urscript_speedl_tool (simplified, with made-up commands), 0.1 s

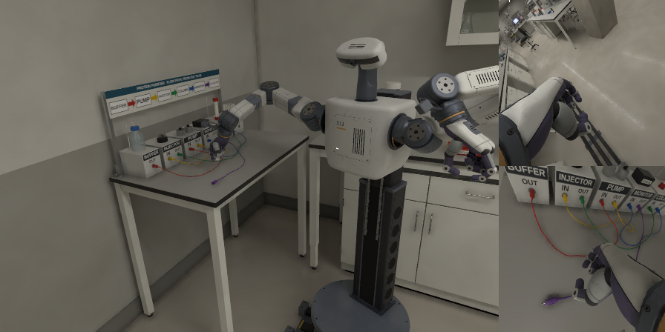R -201 546 1476, -16 95 -26, -41 17 90, 13, tips 17 27 107, 17 67 108, 6 44 74, -10 40 66, -21 39 59. L 488 353 729, -7 100 -5, -63 -1 78, 13, tips 17 -27 107, 18 -67 108, 7 -44 74, -10 -40 66, -21 -39 60. Base. Camera 1546, -2 37 93, 100 6 0

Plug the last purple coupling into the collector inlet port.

right: speedl(in_tool([0.013, -0.062, 0.050, -0.03, -0.14, -1.13]), a=5)
right: rq_move(220)
right: set_thumb([0.000, 0.000, 0.000])
right: set_index([0.000, 0.000, 0.000])
right: set_middle([0.000, 0.000, 0.000])
right: set_ring([0.000, 0.000, 0.000])
right: set_little([0.000, 0.000, 0.000])
left: speedl(in_tool([0.000, 0.000, 0.000, 0.00, 0.00, 0.00]), a=5)
left: rq_move(219)
left: set_thumb([0.000, 0.000, 0.000])
left: set_index([0.000, 0.000, 0.000])
left: set_middle([0.000, 0.000, 0.000])
left: set_ring([0.000, 0.000, 0.000])
left: set_little([0.000, 0.000, 0.000])
set_base([0.000, 0.000, 0.00])
